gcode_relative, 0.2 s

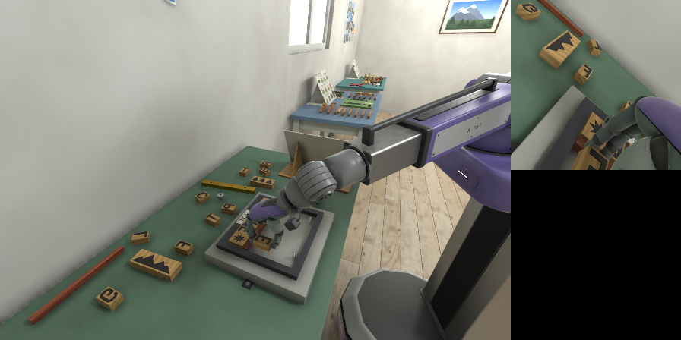R 663 281 81, 0 -1 -100, 95 -32 1, 40, tips 15 17 122, 24 72 123, 6 72 123, -7 29 65, -17 31 57. Base. Camera 609 737 536, 13 -87 -48, -99 -15 -1

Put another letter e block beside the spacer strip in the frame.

G91 G1 X-2.8 Y1.8 Z-12.3 A0.0 B0.5 C0.3 S25.0
